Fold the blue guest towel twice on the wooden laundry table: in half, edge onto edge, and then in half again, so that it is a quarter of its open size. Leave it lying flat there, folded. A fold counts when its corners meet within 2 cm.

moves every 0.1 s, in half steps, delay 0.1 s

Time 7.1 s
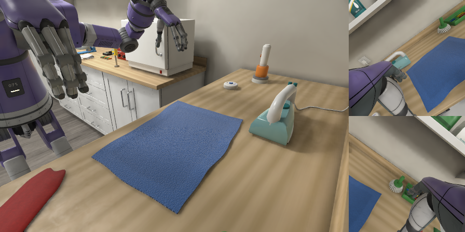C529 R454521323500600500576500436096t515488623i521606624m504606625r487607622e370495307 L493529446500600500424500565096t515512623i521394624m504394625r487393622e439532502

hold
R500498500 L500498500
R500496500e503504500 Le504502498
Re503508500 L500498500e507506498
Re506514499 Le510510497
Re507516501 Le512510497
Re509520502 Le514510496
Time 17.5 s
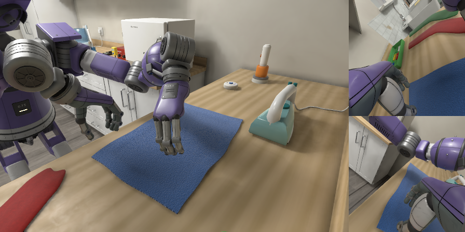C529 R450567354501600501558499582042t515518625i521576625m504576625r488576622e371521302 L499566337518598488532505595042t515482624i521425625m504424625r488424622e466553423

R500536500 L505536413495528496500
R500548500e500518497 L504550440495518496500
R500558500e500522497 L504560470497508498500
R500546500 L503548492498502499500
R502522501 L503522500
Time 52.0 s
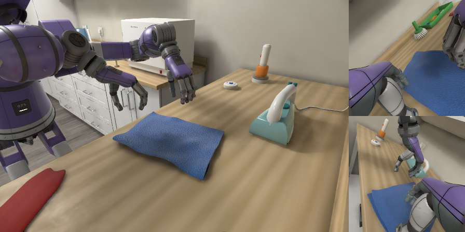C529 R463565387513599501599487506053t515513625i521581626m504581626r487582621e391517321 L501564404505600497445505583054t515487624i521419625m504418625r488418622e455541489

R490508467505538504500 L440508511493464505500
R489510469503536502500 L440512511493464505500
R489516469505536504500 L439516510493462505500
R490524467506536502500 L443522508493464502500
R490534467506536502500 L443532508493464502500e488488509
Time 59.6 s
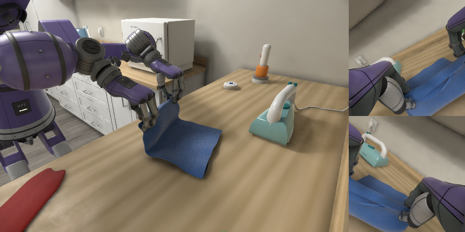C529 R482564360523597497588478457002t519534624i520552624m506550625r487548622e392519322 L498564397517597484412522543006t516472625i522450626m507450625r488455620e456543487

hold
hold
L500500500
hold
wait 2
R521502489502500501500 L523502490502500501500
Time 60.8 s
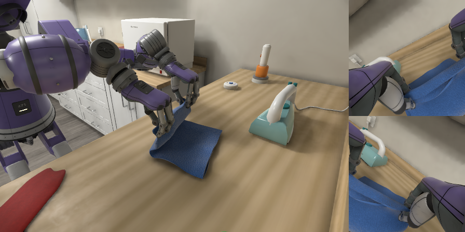C529 R493566355519598499589482458002t519534624i520552624m506550625r487548622e396522326 L510565391512598487411516543006t516472625i522450626m507450625r488455620e461550477

R549526473502500504500e523530536 L554526477503498505500i496525487
R543532478502500504500 L545532482503498505500
R532538482502500504500 L534538486503498505500t505453477
R527534485 L529534489502500504500
R520532488502500501500 L522530492502500504500m499513493
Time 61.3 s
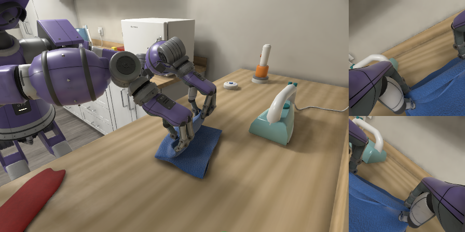C529 R504574350515599501590487458002t519534624i520552624m506550624r487548622e402530337 L523574385506599490410509542006t516472625i522451625m507451625r488455620e465554464

R515526491502500501500t502540480i499481490 L517526495502500504500t505453478i496524487
R509514495t500530487i500488494m499495497r500504500 L510516497t503463486i498514493m499507496r500497500
Rt498509497i500503500m499508500r500511500 Lt501484496i499496499m501493499r499485502
Rt496494500i500514501m498516501r500514500 Lt500500499i500485501m501484500r499482502
Rt496491500i499515501m499515500r500515500 L500500503t500504499i503486499m501486499r500480501
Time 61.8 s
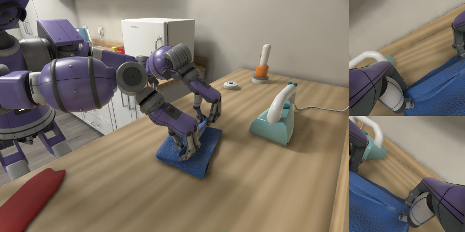C529 R506577349514599501590488458006t519535624i521556625m505555625r487555622e404533340 L525577384504600491410507543010t515469625i519445626m503444626r487447621e465555461

Rt496489500i500512500m499512500r501510499 Li502487499m501488499r501488500
R500502500i500505500m500504500r501506499 Li501492499m501494500r501494499
Rt499498500i501500500 Lt500501500i500498500m500498500r500499500
R503500500t500498500i500501500m500501500r500503500 L503500500t500502500i499499500m500499500r500498500
R516496492499498489500t501494500i500506500m500507500r500508500 L519498492t500507500i499494500m500494500r500492500
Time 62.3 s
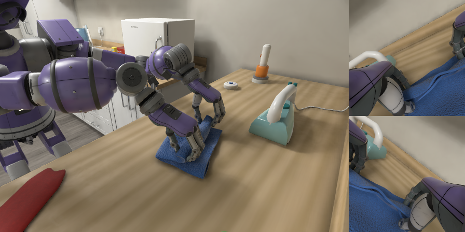C529 R507578348514599501590488458029t514525624i521569625m504568625r488568621e404533340 L525577385504600491410507542028t515474624i521431625m504431625r487432622e465555461

R532494485499498476500t501490500i500511500m500511500r500512500 L536496483t500511500i500490500m500490500r500489500
R541494477499496472500 L544496476m500491500
R541492477499494469500i500505500 L546494478r500495500
R539484480498494470500 L543484481
R532478482498496473500 L536474483
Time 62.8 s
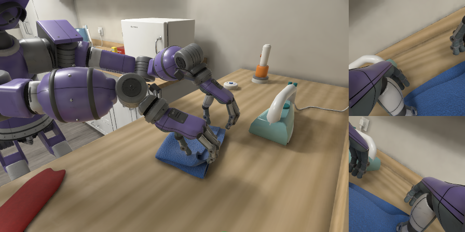C529 R517575343537593501586466462049t515515624i521579625m504579625r488580621e403536340 L536575380503600491410507543049t515485624i521421625m504421625r487421622e468553451

R524468489500496480500 L526462487
R513460493500498487500 L513454493
R508452496499498492500 L507448498
R504454498499498494500 L504450498
R501472498 L503470500
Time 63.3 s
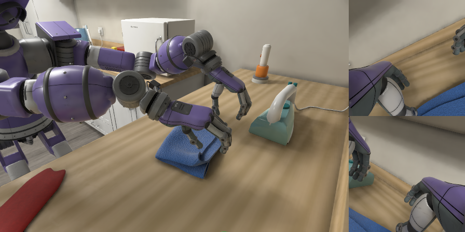C529 R521566342547588502583457464049t515515624i521579625m504579625r488580621e403535339 L539565378504600491410507542049t515485624i521421625m504421625r487420622e469549445

R500490500 L501490498
hold
L500500500
R495498503t500497500i500502500m500502500r500502500 Lt500503500i500497500m500498500r500497500
R467492512498502506500t500494500i500505500m500505500r500505500e484482459 L496506502503498505500t500508500i500492500m500492500r500492500
R434484522499504512500e468466431 L492510504506498512500t500514500i500487500m500487500r500487500e503490492
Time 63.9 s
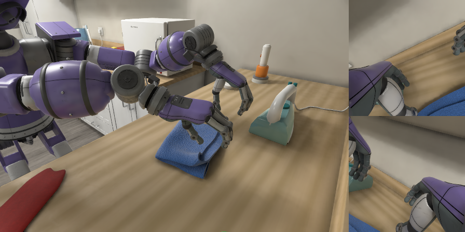C529 R521563342548588502582456464050t515514624i521580625m504580625r488580621e403534338 L540562378504599491410507542050t515486624i521421625m504420625r487420622e470547443

R415480527498504516500e460462431 L489512504506498515500t500514500i500487500m500487500r500487500
R408476532498504516500t500499500e463462443 L488508506506496515500
R409480535498502519500e468462457 L488516506506496515500m500496500
R408480532498502519500e469460465 L489516504506498515500e498494493
R410478533498502519500e471458472 L491518505507498513500e500494487
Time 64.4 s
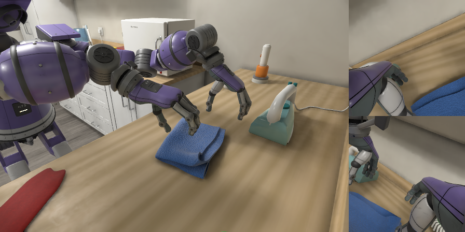C529 R498558350535594498586467462060t515509624i521584625m504584625r488585621e392522321 L536566379490599496408493540081t515502624i521405625m504405625r487405622e470544441

R409484535498502519500e476466479 L491524505507498513500
R413480536498502519500e480464487 L492526504504498511500
R419484535498502519500e483468492 L495534503504498508500
R427490534496502518500e487470497 L496540502503500505500
R437486532498502516500 L500536500
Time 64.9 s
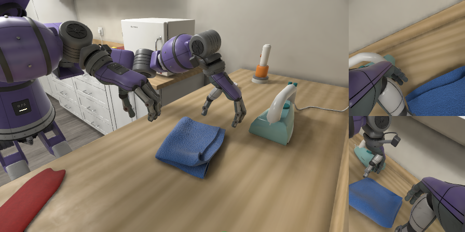C529 R477554357523597496589478461060t515509624i521584625m504584625r488585621e388516318 L534572380481598501409482538082t515502624i521405625m504405625r487405622e470545439

R446490529499500514500 L500538500
R460494522500500510500 L500530500
R477496513 L500516500
hold
R499500502499500502500 L500500500
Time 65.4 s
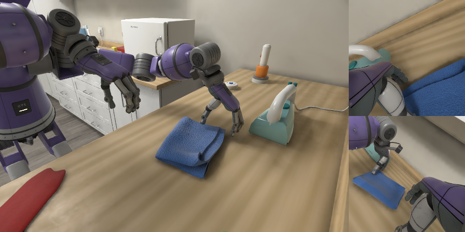C529 R465552363514599495591485460060t515509624i521584625m504584625r488585621e386511318 L534580380480598501409481538082t515502624i521405625m504405625r487405622e470549439

hold
L500502500
L500512500499500502500
L500522500
L498520499
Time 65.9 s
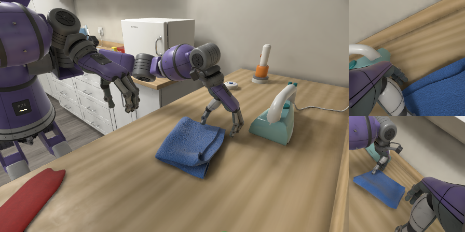C529 R464552364513599494591485460060t515509624i521584625m504584625r488585621e386511318 L534582380480598501410481538082t515502624i521405625m504405625r487405622e469550440

L497512500
L497508500
hold
L500506500t501499500
Lt501497500i500503500m500503500r500502500
L496506502t500491500i500508500m500508500r500508500
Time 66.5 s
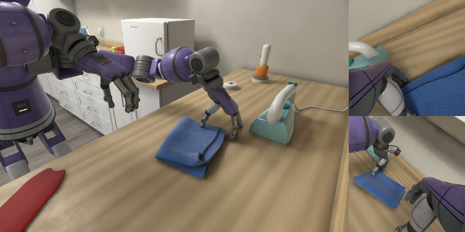C529 R464552364513599494591485461060t515509624i521584625m504584625r488585621e386511318 L534583380480598500409482538082t515502624i521405625m504405625r487405622e469551440

Lt500487500i500513500m500513500r500512500
L495504503t500487500i500512500m500513501r500512500
L495502503t500495500i500502500m500501500r500506500
L493500502t501482499i500508500m500503500r500505500
L493502502t502467494i499517497m500508498r500505500
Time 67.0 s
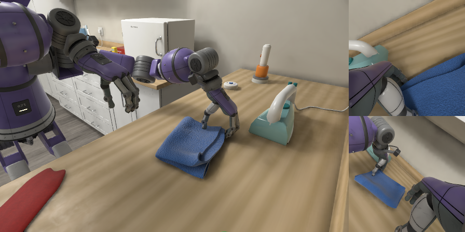C529 R464552364513599494591485461060t515509624i521584625m504584625r488585621e386511318 L532584381480598501410481538059t515490624i521418625m504416625r487418622e469552442

L495504503t503458489i499524496m500514498
L495504503t503466489i499521495m500514498r500508500
L493504502t501485495i500512498m500511499r500510500
L493504502t500499501i500506500m500507500r500511500
L493504502t499506503i500503500m500505500r500508500
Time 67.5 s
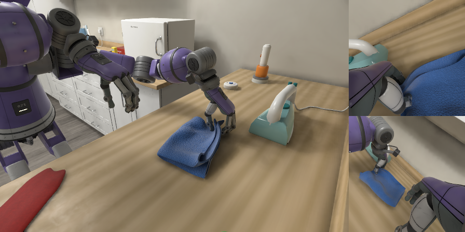C529 R464552364513599494591485461060t515509624i521584625m504584625r488585621e386511318 L531584381480598500409481538011t517458618i520435623m504428624r487427622e469552443

L495506503t499507503i500502500m500505500r500506500
L496504502t499506503i501501501r500504500
Lt499507503i501499501
Lr500502500
Lr500502500
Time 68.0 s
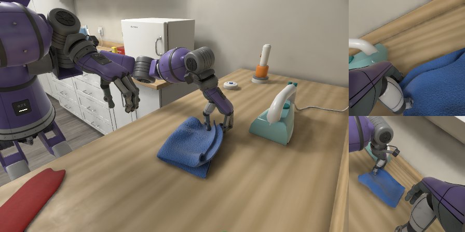C529 R464552364513599494591485460060t515509624i521584625m504584625r488585621e386511318 L530583382480598500410481538016t516465622i521436625m504433625r487437622e469553444

Lt499505501r500502500
hold
Lt499505501
L503506500t499510502i500495501m500496501r500494501
L504506498t499520502i500484501m500485501r500484501
L507504498t499527502i500476501m500481501r500478501
L507504498t500526501i500480500m500481500r500477499
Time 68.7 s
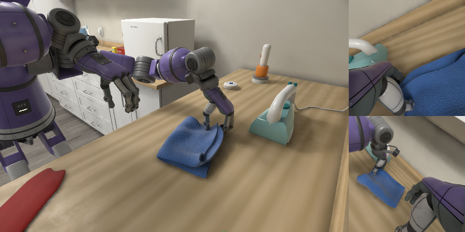C529 R464552364513599494591485460060t515509624i521584625m504584625r488585621e386511318 L530584382480598500410481538028t515473624i521430626m504428625r487433623e469552444

L507504498t500521499
L505504497t500514498m500491500r500491499
L507504495t500509498m500493500
L508504496m500493500
L508504496t500501500m500493500
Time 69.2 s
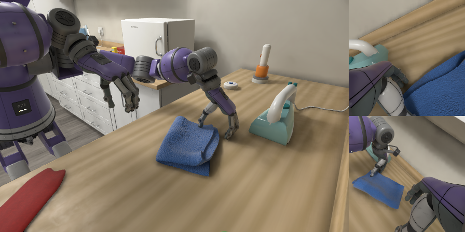C529 R464552364513599494591485461060t515509624i521584625m504584625r488585621e386511318 L532583381480598501409481538076t515502623i521410626m504412625r487409622e469552442

L508504496t500499501
L508504496t500497501m500494501
L508504496t500495501
L508504496t500494501
L508506496t500494501
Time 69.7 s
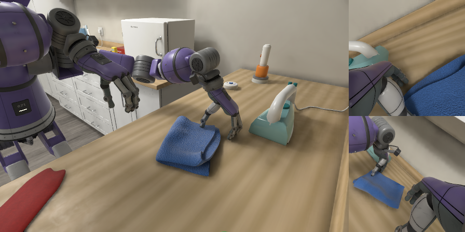C529 R464552364513599494591485461060t515509624i521584625m504584625r488585621e386511318 L534583380480598500409481538077t515502624i521410626m504409625r487409622e469551439

L510506497t500495500m500495501
L510504497t500495500
L507494498
L504482498t500497500
L500468500498500499500m500499500
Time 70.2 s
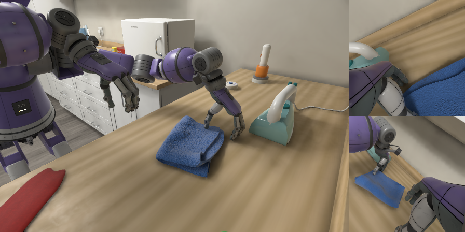C529 R464552364513599494591485460060t515509624i521584625m504584625r488585621e386511318 L535583380480598501409481538073t515496624i521410626m504407626r487409622e469550437

L496460502498500496500t500501500m500504499
L492456504496500492500
L488454506496500489500m500504500
L484454508496500486500
L481454508494500485500
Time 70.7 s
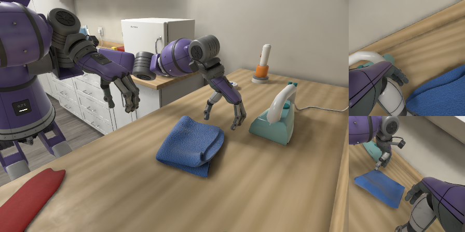C529 R465552364513599494591485461060t515509624i521584625m504584625r488585621e386511318 L534573380485599498409487538072t515496624i521410626m504409625r487409622e470548441

L486470504495500491500
hold
L500500500500500500500
L500500500
hold
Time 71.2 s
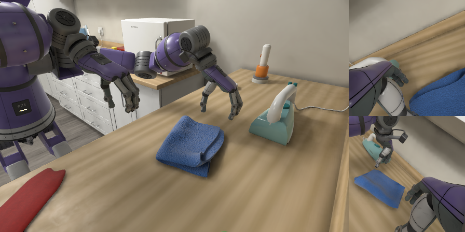C529 R465552363513599494591486460060t515509624i521584625m504584625r488585621e386511318 L532567381492600495408495539071t515496624i521410626m504410626r487409622e470548446

R504500498t500503500i500498500m500498500r500498500 L497500500
R530508488501502498500t500509500i500492500m500492500r500492500 L481498508500500503500
R560516476502502497500t500513500i500488500m500488500r500488500 L460496515502502504500
R577520467502502497500t500512500i500488500m500488500r500488500 L448496520502502504500
R580522464501502496500t500510500i500488500m500488500r500488500e522522520 L445496521501502506500e494502543
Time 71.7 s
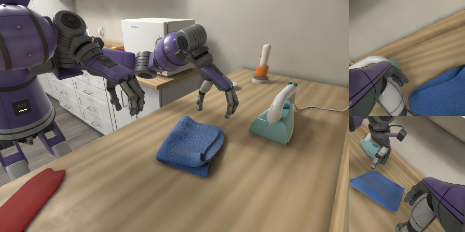C529 R473554360514599495590485459041t515519624i521575625m504575625r488576621e389515320 L526566383491599496408493539071t515496624i521410626m504410626r487409622e469550451

R578522465502502494500t500509500i500488500m500488500r500489500e524520524 L443496521501502506500
R580524466502502494500t500509500i500495500m500495500r500496500e525524527 L443496521502502507500
R579526468502502494500t500503500i500495500m500495500r500496500 L444500519502500507500
R580530466501502493500t500503500r500497500 L442500518501500506500
R575538470t500502499i500497499 L442510518502502507500
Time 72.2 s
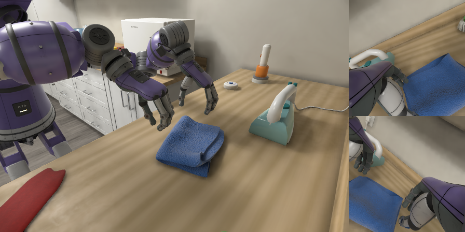C529 R491559352517598497589483458019t515530624i521564626m504564625r488565621e395520326 L513565388487599497409489540071t515496624i521410626m504410626r487409622e468550459

R569542473499502494500t501513496i499492497m500496498 L442514515502502507500
R563544478502502494500t499500500i500499500m500499500 L447518512
R552544482t500507498i500496499m500498499 L454518510501500506500
R534538489501500496500t501511496i500494498m500496498 L471522505
R517534495t500497501i500503501m500501500 L488528503
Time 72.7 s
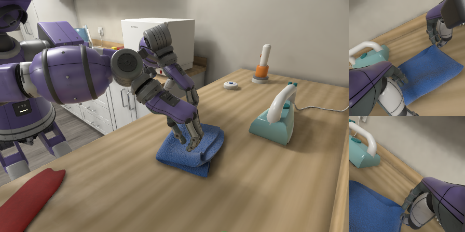C529 R508570346520598498588481457009t515535623i521558625m504560625r488562621e403530339 L499569392483599498410485540071t515496624i521410626m504410626r487409622e465552467

R507528498 L500528500e493502512
R506526499 L504526498
R506522499 L503522500
R504522498 L497522500
R505514497 L493514502
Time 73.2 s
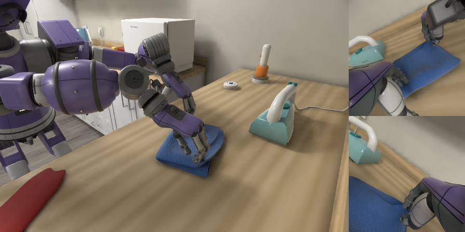C529 R511577345521598498588480457013t515533624i521561625m504561625r488562621e405534342 L498575392482598498410484540071t515496624i521410626m504410626r487409622e464553469

R504512498 L492512504
R503510500 L492510504
R503508500 L492512504
R501508498 L493510502
R501508498 L495510503i500499499
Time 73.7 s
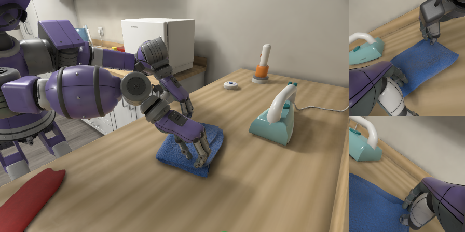C529 R512580345522598498588480457014t515532624i521561625m504561625r488562621e405536344 L496579393482598498410484540071t515496624i521410626m504410626r487409622e462554471

hold
R500500500
R496486502 L500488500
R493470502t499500501 L500472500
R486456504 L500458500
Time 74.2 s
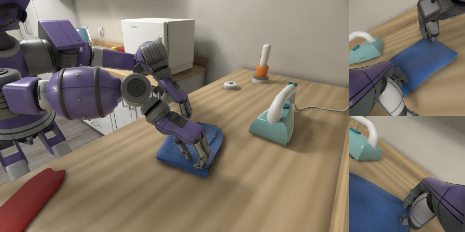C529 R511579345522598498588480457014t515532624i521561625m504561625r488562621e405535343 L495578393482598498410484540072t515496624i521409625m504410626r487409622e462553472

R479452507e488464467 L501450498500502497500i500500501
R469452506 L503452500498502496500
R461456507 L506456499498500493500
R450458509t500500499 L507458501495500491500
R444462509 L507460501494500488500
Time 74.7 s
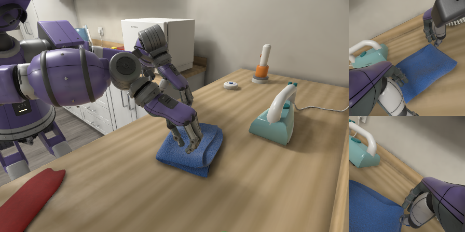C529 R504568347522598497588479457014t515532625i521561625m504561625r488562621e399526332 L496567393486599497410488541072t515496624i521409626m504410626r487409622e464550470

R440464509 L509464502494500488500
R443466508 L508466499494500488500
R461476505 L506478499496500492500
hold
hold
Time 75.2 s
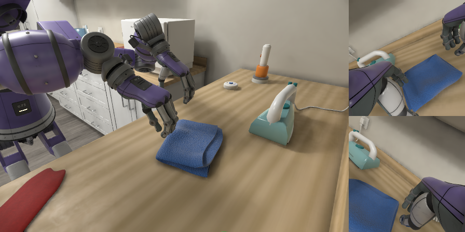C529 R491560348522597497588479457014t515532624i521561625m504561625r488562621e393522322 L498559393495600493409498541072t515496624i521409626m504410626r487409622e464549470

hold
L503514522499498507500
L505528542496496515500
L508536552496494518500
L506540548498494516500
